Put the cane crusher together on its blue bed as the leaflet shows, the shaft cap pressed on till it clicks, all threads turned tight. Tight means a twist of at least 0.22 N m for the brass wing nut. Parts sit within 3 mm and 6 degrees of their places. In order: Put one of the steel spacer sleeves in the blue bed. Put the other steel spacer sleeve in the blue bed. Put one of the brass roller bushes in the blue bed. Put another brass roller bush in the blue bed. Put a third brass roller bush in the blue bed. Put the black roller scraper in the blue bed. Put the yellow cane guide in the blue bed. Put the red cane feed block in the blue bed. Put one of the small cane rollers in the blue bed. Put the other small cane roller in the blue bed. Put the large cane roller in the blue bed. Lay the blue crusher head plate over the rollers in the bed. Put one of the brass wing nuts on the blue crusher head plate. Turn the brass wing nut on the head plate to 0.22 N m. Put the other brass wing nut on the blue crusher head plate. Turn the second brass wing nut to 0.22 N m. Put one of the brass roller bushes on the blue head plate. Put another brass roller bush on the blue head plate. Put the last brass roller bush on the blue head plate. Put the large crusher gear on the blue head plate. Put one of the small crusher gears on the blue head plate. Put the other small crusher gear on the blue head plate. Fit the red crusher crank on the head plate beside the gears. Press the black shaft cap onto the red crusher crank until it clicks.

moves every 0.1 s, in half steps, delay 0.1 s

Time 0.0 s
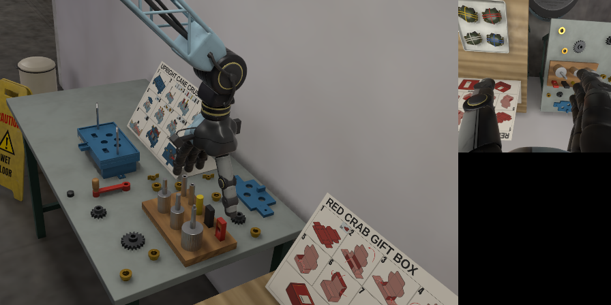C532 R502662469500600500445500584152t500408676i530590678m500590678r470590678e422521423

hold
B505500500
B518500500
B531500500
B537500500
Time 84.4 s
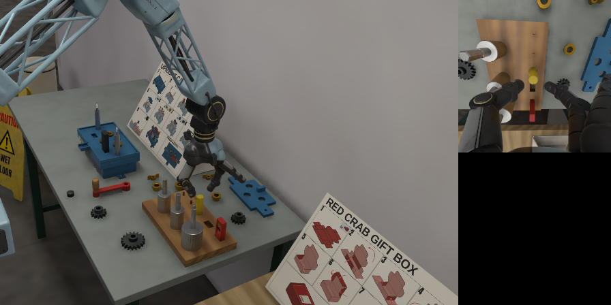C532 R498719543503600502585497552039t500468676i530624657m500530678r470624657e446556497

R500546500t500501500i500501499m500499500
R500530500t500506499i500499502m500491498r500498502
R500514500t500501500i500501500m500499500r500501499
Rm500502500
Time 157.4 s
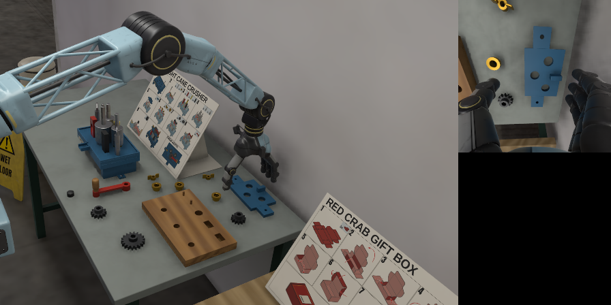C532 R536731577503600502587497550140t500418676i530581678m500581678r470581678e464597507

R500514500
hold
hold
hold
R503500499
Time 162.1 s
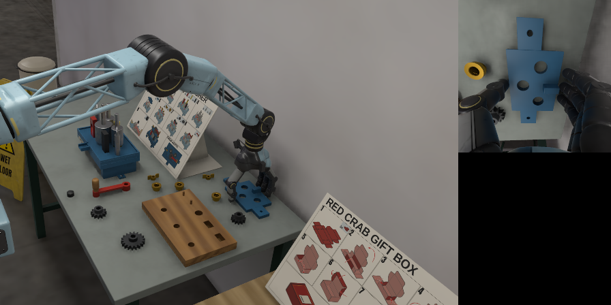C532 R538743578502600502586497551103t500436676i530563679m500562678r470563678e466611509

R499506497t500524499i500484500m500485500r500485500
Rt500529498i500484500m500484500r500484500
R502508501502500496500
Rt500528497i500485499m500485499r500486499
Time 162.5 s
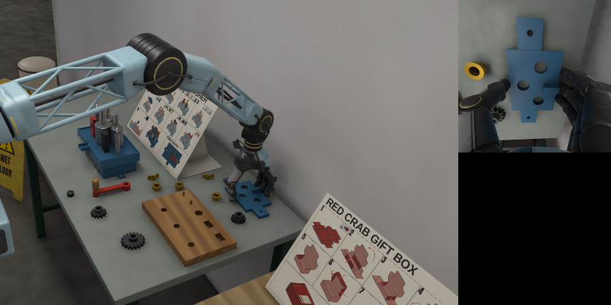C532 R538743577503600502586496550094t500439676i530556678m500556678r470557678e466610509

Rr500486499
hold
hold
hold
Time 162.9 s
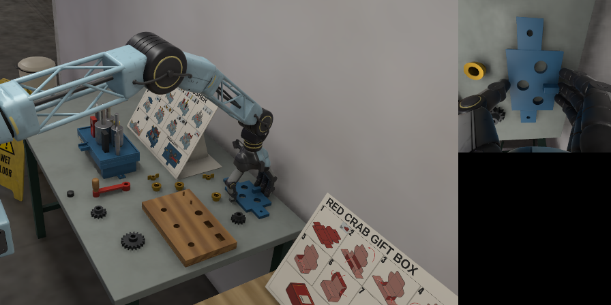C532 R538743577504600502586495550093t500439676i530555678m500555678r470556678e466610509

hold
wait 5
R501502498
R501496498
R501488498
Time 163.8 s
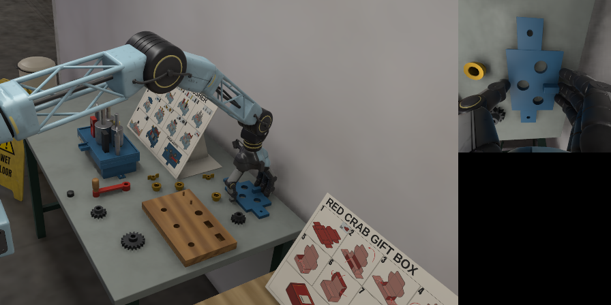C532 R538743577504600502586495550092t500440676i530555678m500555678r470555678e465609509

R498482499
R496478498t500529497i500490500m500476498r500490500
R495476497e502478492
R496480498
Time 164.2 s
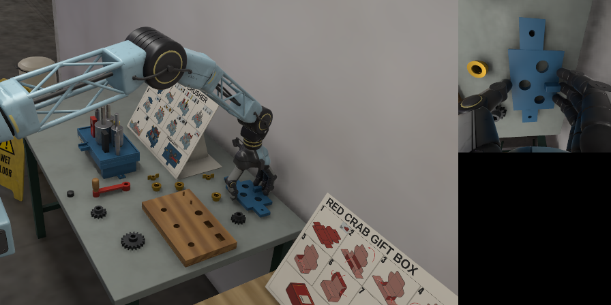C532 R538741577505600502586495550092t500443676i530550678m500558678r470551678e465606509

R499486497
hold
hold
hold
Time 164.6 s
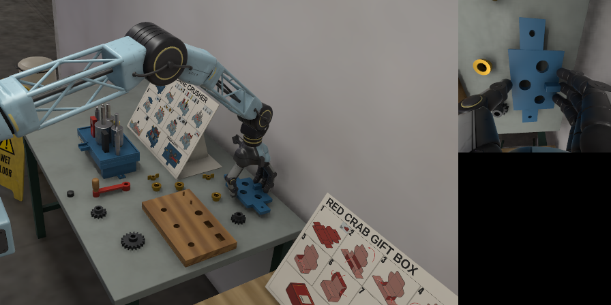C532 R537738577505600502586495550092t500443676i530550678m500558678r470551678e465603508

hold
R499484502
R500464500
R500432500
